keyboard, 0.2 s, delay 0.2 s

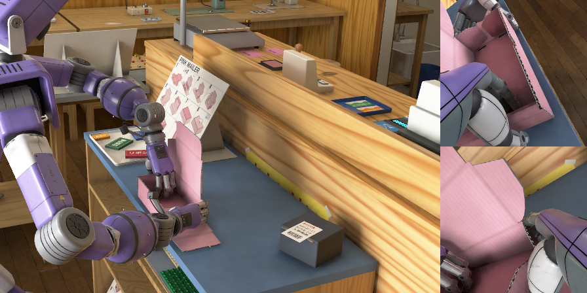R -90 831 1595, -30 34 89, 95 0 32, 96, tips -17 -16 112, 22 121 114, 5 115 124, -13 116 118. L -171 845 1752, -12 97 21, -52 -24 82, 38, tips 15 -21 125, 21 -70 126, 4 -79 125, -13 -74 122. Base. Camera 1670, 1 37 93, 100 -3 0

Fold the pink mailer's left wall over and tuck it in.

L> a1 w2 x8 thumb 0 -3 0
